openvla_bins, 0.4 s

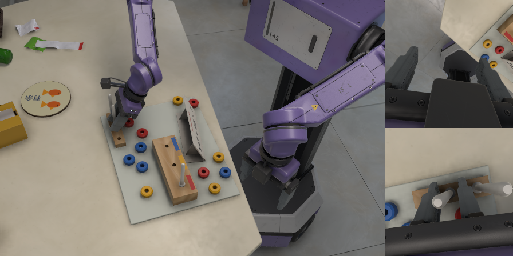R -239 -16 1359, -53 65 55, -29 -75 60, 30. L 159 132 985, -6 64 77, -71 -57 42, 94. Base. Camera 1098, 6 -64 -77

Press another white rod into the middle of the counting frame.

128 125 124 128 128 128 0 128 128 128 128 128 128 255 128 128 128
